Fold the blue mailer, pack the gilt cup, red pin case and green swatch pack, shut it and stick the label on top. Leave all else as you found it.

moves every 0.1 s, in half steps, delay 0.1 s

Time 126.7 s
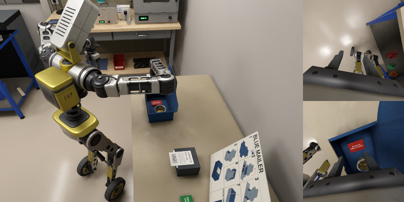C542 R505702500500600500600500493060e519632431 L395696562500600500580500440060e324624568

R444482491498552501500 L481500506
R443482489498552501500 L481500506
R443482489500554500500 L481500506
R447484491500550500500e499486514 L481500506
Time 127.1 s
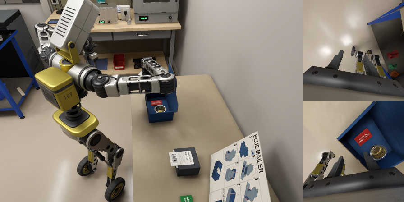C542 R493698498500600500590500455060e519631432 L391696563500600500580500440060e320626565

R466490495500530500500
hold
R502502499498502501500
R502500499 L500500500
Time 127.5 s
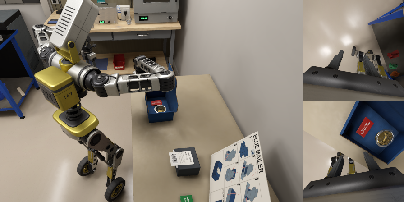C542 R487696497501600500580500440060e519629433 L389696564500600500580500440060e318626565

hold
hold
hold
B500500497
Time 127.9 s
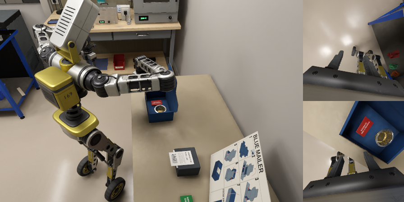C542 R487696497500600500580500439060e519629433 L389696564500600500580500440060e318626565

B500500489
B500500477
L501500499500502500500 B500500464
L503500500 B500500453
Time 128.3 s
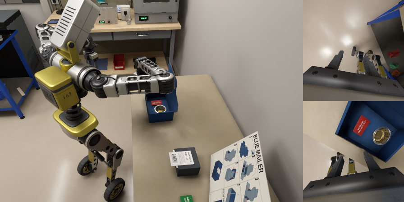C542 R489696491500600500576500435060e517629426 L396696564500600500575500434060e325626569

R501500499 B500500443
B500500435
B500500429
B500500425
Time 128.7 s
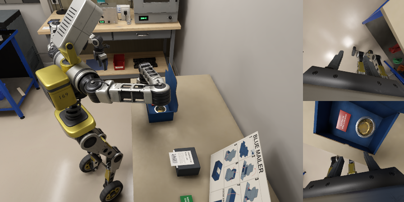C542 R494696472500600500562500422060e509629403 L416696562500600500562500421060e347626580

B500500422
B500500421
B500500423
B500500427
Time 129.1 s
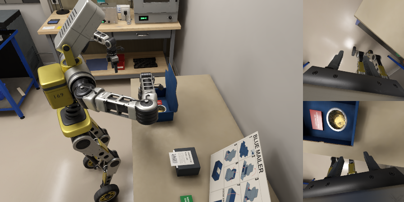C542 R495696448500600500542500409060e493629377 L439696553500600500542500409060e377626587

B500500432
B500500439
B500500449
B500500460
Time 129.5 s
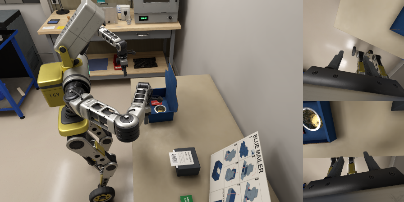C542 R491696430500600500525500403060e476629360 L456696543500600500524500403060e401626588

B500500471
B500500483
R500500502 L498500502
hold
